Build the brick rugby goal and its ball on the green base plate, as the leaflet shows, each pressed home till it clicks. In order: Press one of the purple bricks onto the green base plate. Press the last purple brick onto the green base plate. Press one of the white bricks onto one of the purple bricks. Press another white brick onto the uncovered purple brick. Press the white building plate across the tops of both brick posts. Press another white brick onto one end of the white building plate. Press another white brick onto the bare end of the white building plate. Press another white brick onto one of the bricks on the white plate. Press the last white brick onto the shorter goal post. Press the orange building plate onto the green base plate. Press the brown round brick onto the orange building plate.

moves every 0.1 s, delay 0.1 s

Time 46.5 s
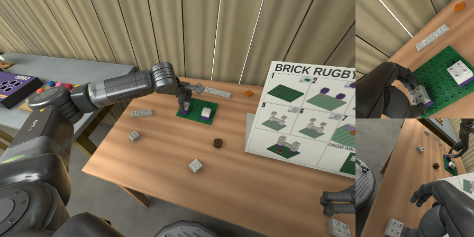C550 R587608261499600500414499551049t515515624i524579625m506579625r490540566l479539559e622554176 L498612368500600500460500408027t515475624i524432626m506433625r490457556l478458551e411569327

R507507493
hold
Lt501486496i500505498
R499499499
Lt501485496i500506498m500509497
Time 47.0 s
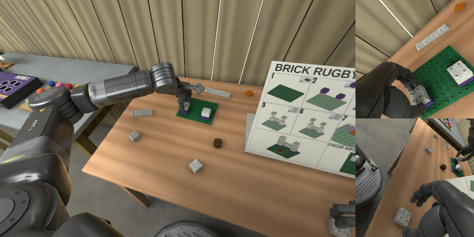C550 R590610259500600500412500548049t515515624i524579625m506579625r490540566l479539559e622554175 L498612368500600500460500408027t515475624i524432625m506433625r490457556l478458551e411569327

Lt501480495i499508498m500511496
Lt502475493i498511498m500514495
R499499500 L499499500t502475492
R498499501 Lt502476493
Lt501480494i499509497m499511495
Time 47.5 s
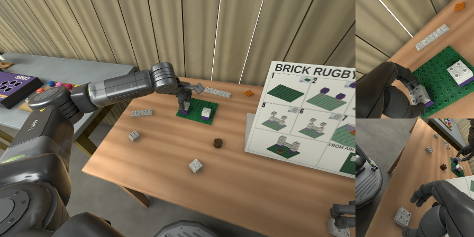C550 R590610259500600500412500547049t515515624i524579625m506579625r490540566l479539559e622554175 L498612368500600500460500408026t515474624i523433626m507433626r490457556l478458551e411569327

Lt501483495i500507498m499510496
L499499499t501486497i500505499m499508497
Lt501488497i500504499
hold
L499500500500501500500
